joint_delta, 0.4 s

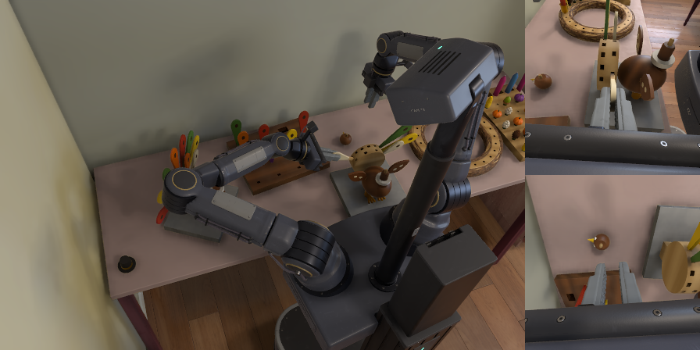R joints -2 24 -7 91 -10 64 -90, 481 -257 212, 1 14 -99, -100 1 -1, 16. L joints 39 63 69 120 -34 29 124, 352 -55 181, -13 -86 -50, -99 15 0, 6. Torso joints 525. Base. Camera -413 538 1318, 55 -25 -79, -42 -91 0

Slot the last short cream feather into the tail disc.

R500499500500500500500500 L489501490500493489507494 B500500500
